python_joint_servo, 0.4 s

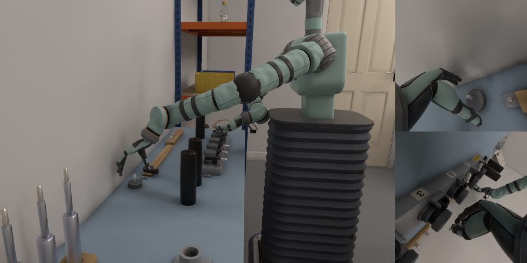R joints 41 28 -88 114 -13 -91 35, 397 -12 105, 91 -30 -28, 29 95 -7, 3, tips 13 32 104, 18 49 105, 3 45 105. L joints 58 48 -65 46 63 -50 70, 640 437 59, 0 0 -100, -87 -50 0, 81, tips 13 8 104, 18 -87 105, 3 -87 105. Torso joints 286. Base. Camera 286 1375 451, 14 -96 -25, -99 -15 1
right.servo_j([0.716, 0.493, -1.528, 1.988, -0.225, -1.585, 0.615])
right.gripper.move(0.003)
right.move_thumb(0.013, 0.032, 0.104)
right.move_index(0.018, 0.049, 0.105)
right.move_middle(0.003, 0.045, 0.105)
left.servo_j([1.009, 0.843, -1.126, 0.804, 1.095, -0.872, 1.215])
left.gripper.move(0.081)
left.move_thumb(0.013, 0.008, 0.104)
left.move_index(0.018, -0.087, 0.105)
left.move_middle(0.003, -0.087, 0.105)
torso.move(0.286)
base.move(0.000, 0.000, 0.000)

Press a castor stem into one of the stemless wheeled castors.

right.servo_j([0.776, 0.497, -1.885, 1.980, -0.428, -1.595, 0.433])
right.gripper.move(0.000)
right.move_thumb(0.013, 0.037, 0.102)
right.move_index(0.018, 0.045, 0.104)
right.move_middle(0.004, 0.042, 0.104)
left.servo_j([1.010, 0.841, -1.126, 0.800, 1.096, -0.871, 1.212])
left.gripper.move(0.080)
left.move_index(0.018, -0.086, 0.105)
